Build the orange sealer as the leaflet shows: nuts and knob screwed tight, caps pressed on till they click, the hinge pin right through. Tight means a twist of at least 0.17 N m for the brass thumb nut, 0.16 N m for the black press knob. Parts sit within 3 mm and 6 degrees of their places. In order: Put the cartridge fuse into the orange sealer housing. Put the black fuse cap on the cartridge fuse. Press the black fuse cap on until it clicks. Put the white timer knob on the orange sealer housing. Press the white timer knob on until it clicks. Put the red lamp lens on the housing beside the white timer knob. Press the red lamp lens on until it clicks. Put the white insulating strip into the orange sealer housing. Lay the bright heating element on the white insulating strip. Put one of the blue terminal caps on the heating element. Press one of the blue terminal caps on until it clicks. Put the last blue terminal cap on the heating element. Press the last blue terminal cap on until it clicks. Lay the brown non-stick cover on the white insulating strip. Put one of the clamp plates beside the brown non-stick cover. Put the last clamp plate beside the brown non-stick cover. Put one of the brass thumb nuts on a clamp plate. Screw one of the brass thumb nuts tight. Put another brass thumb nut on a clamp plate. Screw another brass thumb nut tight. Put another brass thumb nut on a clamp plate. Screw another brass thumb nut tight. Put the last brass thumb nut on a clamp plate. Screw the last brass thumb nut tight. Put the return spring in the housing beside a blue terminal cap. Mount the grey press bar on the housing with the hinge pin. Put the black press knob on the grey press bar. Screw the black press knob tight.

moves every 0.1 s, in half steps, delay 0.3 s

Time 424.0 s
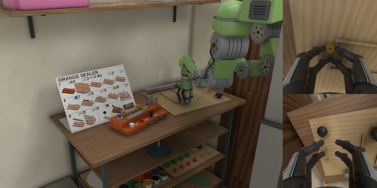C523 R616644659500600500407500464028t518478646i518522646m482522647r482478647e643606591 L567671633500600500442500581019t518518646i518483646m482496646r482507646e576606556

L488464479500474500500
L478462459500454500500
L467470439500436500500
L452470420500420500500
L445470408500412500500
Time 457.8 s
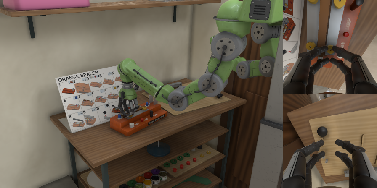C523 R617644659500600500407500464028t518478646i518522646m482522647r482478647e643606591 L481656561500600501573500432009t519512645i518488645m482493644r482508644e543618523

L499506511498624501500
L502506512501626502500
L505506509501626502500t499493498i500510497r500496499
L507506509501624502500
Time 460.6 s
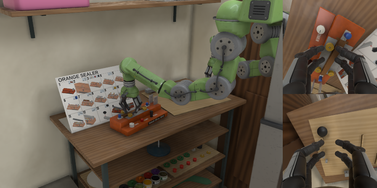C523 R616644659500600500407500464028t518478646i518522646m482522647r482478647e643606591 L484654567503599510404500528028t519522647i518478646m482478647r482522647e546611522

L492498493511398504500
L494496492509400505500
L495498491509400508500
L494498489507398509500
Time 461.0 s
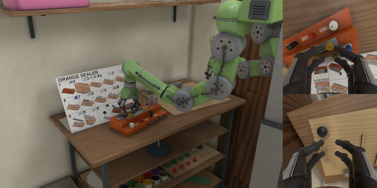C523 R616644659500600500407500464028t518478646i518522646m482522647r482478647e643606591 L481654567491598517410500457028t519522647i518478646m482478647r482522647e549617519

L497498490506406511500
L499504493503440508500
L502514496500476503500
L500514497
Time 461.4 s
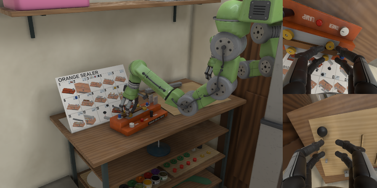C523 R616644659500600500407500464028t518478646i518522646m482522647r482478647e643606591 L480653565475596511461500408028t519522647i518478646m482478647r482522647e554622518

L502512499500500500500
hold
hold
hold
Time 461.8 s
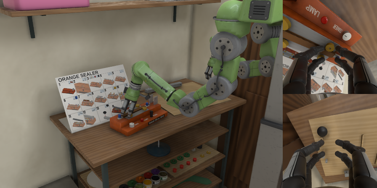C523 R616644659500600500407500464028t518478646i518522646m482522647r482478647e643606591 L479656564472596506478500402028t519522647i518478646m482478647r482522647e556624518

Lt500494500i500504500m500505500r500495500
L504500499
Lt500494500i500504500m500505500r500494500
Lt500500499i500499500m500505500r500494500
Li500499500m500505500r500494500
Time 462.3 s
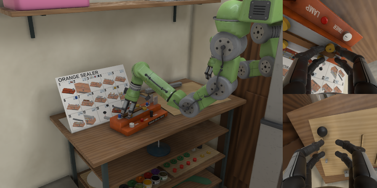C523 R616644659500600500407500464028t518478646i518522646m482522647r482478647e643606591 L479656564471596506478500402024t519519647i518480646m482480647r482520647e556624518

Lm500505500r500494500
Lm500505500r500494500
Lm500505500r500494500
L502498499500502500500m500505500r500494500
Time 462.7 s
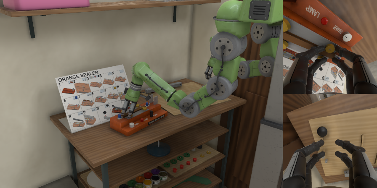C523 R616644658500600500407500464028t518478646i518522646m482522647r482478647e643606591 L480656564471596506478500402024t519520647i518480646m482486647r482513647e556624518

Lm500506500r500495500
Li500501500m500501499r500498499
Lt500486495i500520492m500519490r500481489
Lt500473487i500537480m500535475r500465474
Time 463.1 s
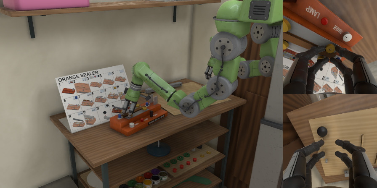C523 R616644659500600500407500464028t518478646i518522646m482522647r482478647e643606591 L480656564472596506477500403024t519520647i518480646m482491647r482507647e556624518

Lt500465479i500546468m500544463r500456461
L499498498i500544470r500457463
hold
Lt499468481m500542465
hold
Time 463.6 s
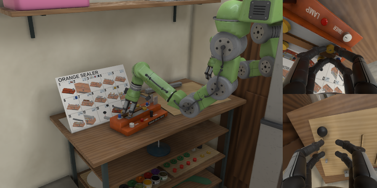C523 R616644659500600500407500464028t518478646i518522646m482522647r482478647e643606591 L480657564472596506477500403016t519516646i518485645m482495645r482504645e556624518

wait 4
L497496502501522502500
L497496505501542502500
L497496505501552502500
L497496505501550502500
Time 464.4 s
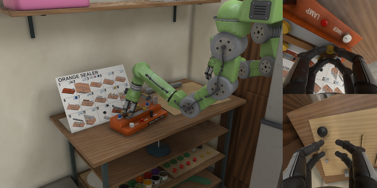C523 R617644659500600500407500464028t518478646i518522646m482522647r482478647e643606591 L481657564472596506477500403014t518515645i518485645m482495645r482503645e556624518

L497496505501534502500
hold
hold
hold
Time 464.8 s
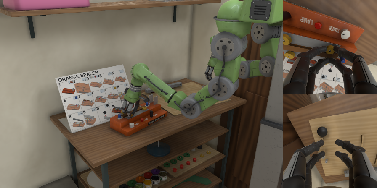C523 R616644658500600500407500464028t518478646i518522646m482522647r482478647e643606591 L481657565476596515448500415014t519515645i518486645m482495645r482503645e556624516

L497496505501522502500
L498496507501542502500
L499496508501554502500
L501496507501552502500
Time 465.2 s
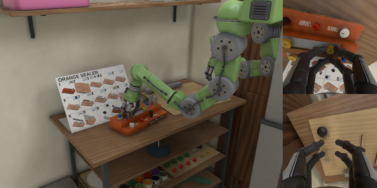C523 R616644658500600500407500464028t518478646i518522646m482522647r482478647e643606591 L481657565477596517443500418014t519515645i518486645m482495645r482503645e556624516

L498496507501534502500
L498496507
hold
hold
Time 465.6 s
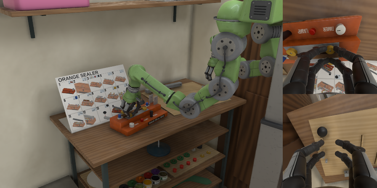C523 R616644658500600500407500464028t518478646i518522646m482522647r482478647e643606591 L482657565483596523420500440014t519515645i518486645m482495645r482503645e555624515

L501496507501522502500
L502496509501542502500
L502496509501554502500
L505496509501552502500
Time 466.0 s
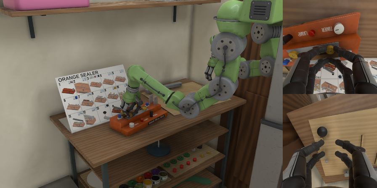C523 R616644658500600500407500464028t518478646i518522646m482522647r482478647e643606591 L482657565484596524417500445014t519515644i518485645m482495645r482503645e554623515

L503496508503534500500
L502496509502516499500
hold
hold
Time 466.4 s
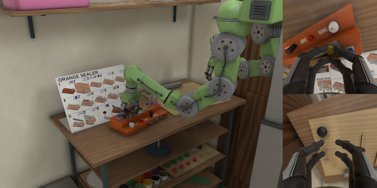C523 R616644658500600500407500464028t518478646i518522646m482522647r482478647e643606591 L483657566492596528404500473013t520515644i518486645m482495645r482503645e552622515

L501498502500500500500
hold
hold
Lt499476485i500535474m500543464r500457463
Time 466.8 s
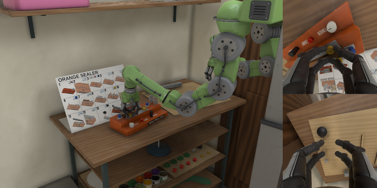C523 R616644658500600500407500464028t518478646i518522646m482522647r482478647e643606591 L483657566495596528402501479013t520514644i518485645m482495645r482503645e551621515

Lt500482490i500532477m500544464r500456463
L502492506i500532476
L503498500500500500500t499482489
Li500533474r500457462
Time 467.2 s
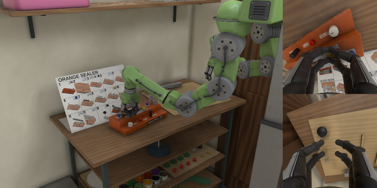C523 R616644658500600500407500464028t518478646i518522646m482522647r482478647e643606591 L483658565495596527402501479000t519502639i518496641m482495645r482503645e551621515

Lt499482487i500532474m500543463r500458462
Lt499483487r500459463
L502498499t499484487i500532474m500542464r500460463
Li500531474m500541463
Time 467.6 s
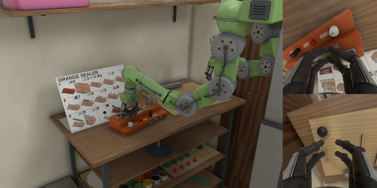C523 R616644658500600500407500464028t518478646i518522646m482522647r482478647e643606591 L483658565495596527402501478000t519503640i518495643m482494645r482503645e551621515

Lt500485487i500530474m500540463r500461463
Li500529475r500462463
Lt500486488i500527476m500538464
L500496503501498502500t500490492i500522482m500532472r500468471
L499492508502496503500t500504500i500503497m500510490r500490490
L500492510502496503500t499520507i500482507m500484502r500517502
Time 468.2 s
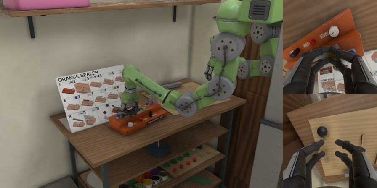C523 R616644659500600500407500464028t518478646i518522646m482522647r482478647e643606591 L483657565495596527402501479000t519505638i518496641m482495644r482504644e551621515

L499492508501494502500t499526509i500474509m500475505r500526505
L498496507500494500500t499525509i500476508m500477506
L498500504500494500500t499514505i500488503m500487503r500514503
L500498500500492500500t500501502i500498501m500497501r500503501
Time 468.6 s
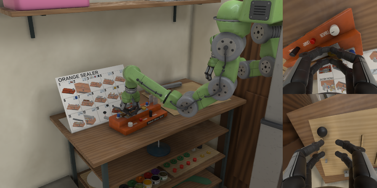C523 R616644658500600500407500464028t518478646i518522646m482522647r482478647e643606591 L483657566493596528403500476006t519511639i518489643m482490642r482509642e552622515

L502492496500488500500t500496500i500502499m500502500r500498500
L500482497494488499500t500494500i500503499m500503500r500497500
L500474500486492496500t500496500i500503499m500503500r500497500
L498476501485496494500t500497500
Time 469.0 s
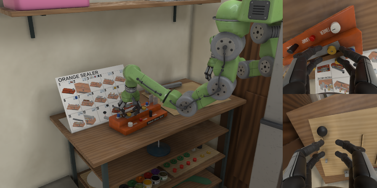C523 R616644659500600500407500464028t518478646i518522646m482522647r482478647e643606591 L482656567492596527404500471042t518530646i518472648m482472647r482528647e552622515

Lt500498500i500502500m500502500r500498500
Lm500502500r500498500
Li500502500
Rm500499500 Lt500499501
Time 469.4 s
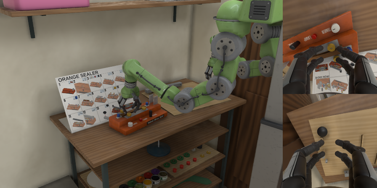C523 R616644659500600500407500464028t518478646i518522646m482522647r482478647e643606591 L482652567493598520406500465034t518525646i518475647m482475647r482525647e549618518

R499494506500496500500t500502500i500496499m500496499r500504499 L503486498490500497500m500501500r500499500
R496486521500488500500t500510497i500485495m500484495r500516495 L502466496475498491500t500499500
R488498546500478500500t500503500i500495499m500495499r500505499 L504456486470488488500t500499500i500501499m500501500r500499500
R479522573501468502500t500510497i500486496m500485495r500515495 L509462470477472490500
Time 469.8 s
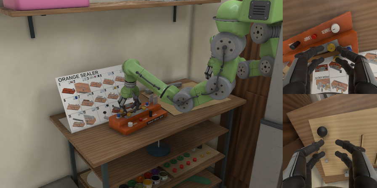C523 R616644659500600500407500464028t518478646i518522646m482522647r482478647e643606591 L482652567493598519406500466031t518523647i518477647m482477647r482523647e549618518

R474540592501460502500t500495502i500507503m500508503r500492503 L518468439487454493500
R473546598503458500500 L526468408495438497500
R473548598503456500500m500511503 L533468387499426498500
R473552595504456502500 L534472379499422498500
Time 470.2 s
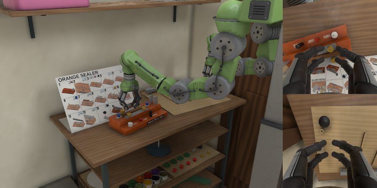C523 R613646670500600499415500447008t518486645i518511643m482510643r482490643e640605599 L483645562499600502412500453028t518522647i518478646m482478647r482522647e545609523

R478552581504462502500 L531480388498428497500
R483552559504472502500 L525486409498438497500
R489536534504484502500 L517492441499458498500
R496516514
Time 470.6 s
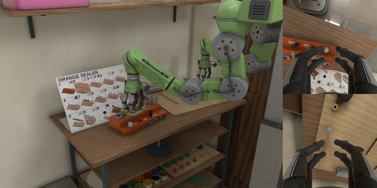C523 R607657690501600498435499424024t518480647i518520647m482520647r482480647e634604617 L490638539499600501446500416028t518522647i518478646m482478647r482522647e555605512

R500502503504498502500 L503500490
hold
hold
hold
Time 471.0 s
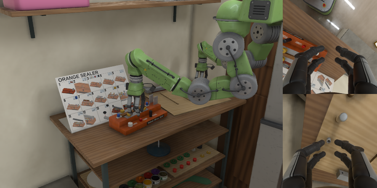C523 R605663697500600499443500418024t518480647i518520647m482520646r482480647e631603625 L492637530499600500468500405028t518522647i518478646m482478647r482522647e561603506

hold
Re500492500 Le500484500
Le500484500
R502498496
L502498499500498500500
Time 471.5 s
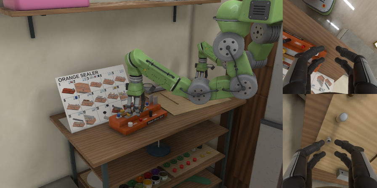C523 R605663697500600500443500418024t518480647i518520647m482520646r482480647e631603624 L493637529500600500468500405028t518522647i518478646m482478647r482522647e561603506

hold
hold
R498518504 Le499492498
R498536507 L500498497
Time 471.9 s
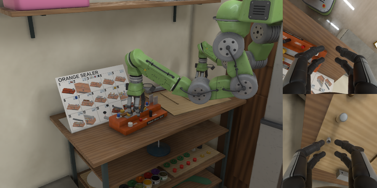C523 R605663697500600500443500418024t518480647i518520647m482520646r482480647e631602624 L493637529500600500468500405028t518522647i518478646m482478647r482522647e561602506

R498530504
hold
hold
hold
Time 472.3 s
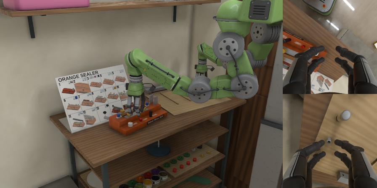C523 R605667698500600500443500418024t518480647i518520647m482520646r482480647e631603625 L493637530500600500469500405028t518522647i518478646m482478647r482522647e561601506

hold
hold
Rt500506500i500495500m500495500r500506500
hold
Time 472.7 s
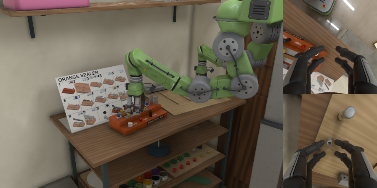C523 R605668698500600500443500418024t518480647i518520647m482520646r482480647e631603625 L493637530500600500468500405028t518522647i518478646m482478647r482522647e561601506

Ri500495500
Rt500506500i500495500m500495500r500506500
Rt500505500i500495500m500495500r500506500
Rt500505500i500495500m500495500r500506500
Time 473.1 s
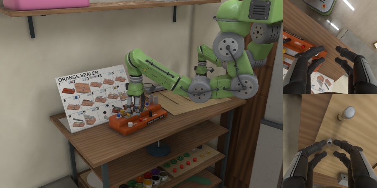C523 R605668698500600500443500418015t518485647i518516647m482516647r482484647e631603625 L493637530500600500468500405028t518522647i518478646m482478647r482522647e561601506

Rt500500499i500500499m500495500r500506499
Ri500500499m500495500r500506500
Rm500495500
Rm500495500
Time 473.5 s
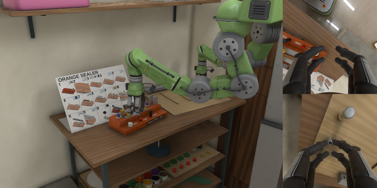C523 R605668698500600500443500418010t518488648i518514648m482511647r482491647e631603625 L493637529500600500468500405028t518522647i518478646m482478647r482522647e561601506

Rt500504499i500495499m500496498r500504498
Rt500507497i500490496m500491495r500509494
Rt500510496i500486494m500488493r500513492
hold
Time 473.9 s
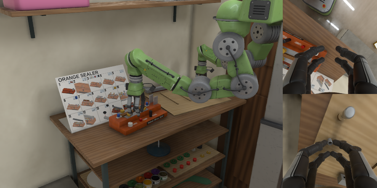C523 R605668698500600500443500418012t518487647i518515647m482508647r482494648e631603625 L493637530500600500468500405028t518522647i518478646m482478647r482522647e561601506

hold
Rr500512495
hold
hold
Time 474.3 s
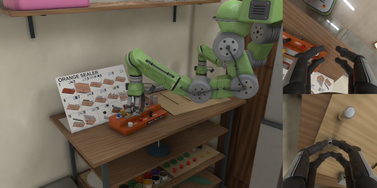C523 R605668698500600500443500418008t518489646i518513646m482506646r482495646e631603625 L493637530500600500468500405028t518522647i518478646m482478647r482522647e561601506

R499474496500498500500
R497452492500496500500
R486446483500492500500
R475454469500488500500
R452458449500480500500
R434462430499474498500
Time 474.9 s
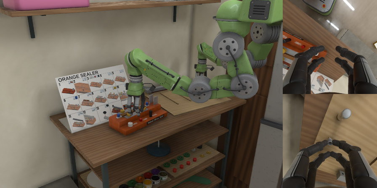C523 R604664698500600500445500417008t518489646i518513646m482506646r482495646e631602625 L493637530500600500468500405028t518522647i518478646m482478647r482522647e561601506

R420464415499470498500
R414464408497466500500
R411466404497464500500
R411470404498464501500
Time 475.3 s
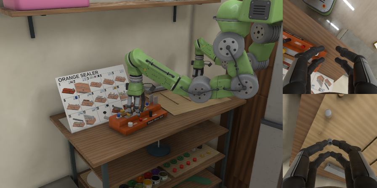C523 R595655688500600501456501410008t518489646i518513646m482506646r482495646e628602618 L493637530500600500468500405028t518522647i518478646m482478647r482522647e561601506

R410472406498464501500
R410472406497462500500
R409476404497462500500
R411478404500462500500
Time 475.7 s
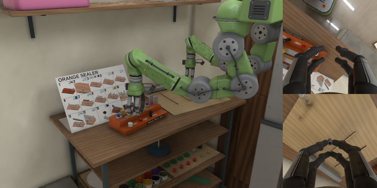C523 R577648669500600501479501402008t518489646i518513646m482506646r482495646e622601608 L492637529500600500468500405028t518522647i518478646m482478647r482522647e561601506

R411482404500462500500
R411482404498462501500
R409484404498464501500
R411488404498462501500
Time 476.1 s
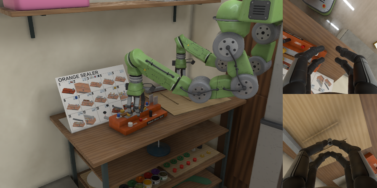C523 R558643650500600501506501400008t518489646i518513646m482506646r482495646e615598601 L492637529500600500468500405028t518522647i518478646m482478647r482522647e561601506

R411492404498462501500
R411494404498464501500
R410496406500464503500
R411498407500464503500
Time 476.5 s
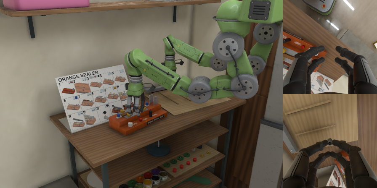C523 R539640630501600500533500406008t518489646i518513646m482506646r482495646e605595595 L492637529500600500468500405028t518522647i518478646m482478647r482522647e561601506

R413504406500462503500
R418512412500464503500
R444536440500474503500
R474554470
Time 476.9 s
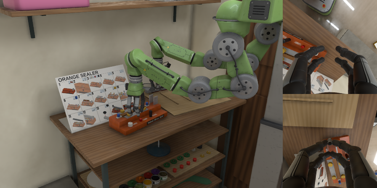C523 R520640610501600500557500418008t518489646i518513646m482506646r482495646e592591588 L492637529500600500468500405028t518522647i518478646m482478647r482522647e561601506

R494544492498496504500
Re498496501
hold
hold
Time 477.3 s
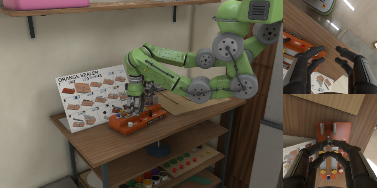C523 R507647597502600501571499430008t518489646i518513646m482506646r482495646e582588583 L492637529500600500468500405028t518522647i518478646m482478647r482522647e561601506

hold
hold
R503498500
hold
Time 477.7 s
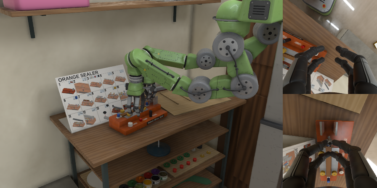C523 R507649597500600500572500430008t518489646i518513646m482506646r482495646e583589583 L492637529500600500468500405028t518522647i518478646m482478647r482522647e561601506

hold
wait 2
R504498502
hold
hold
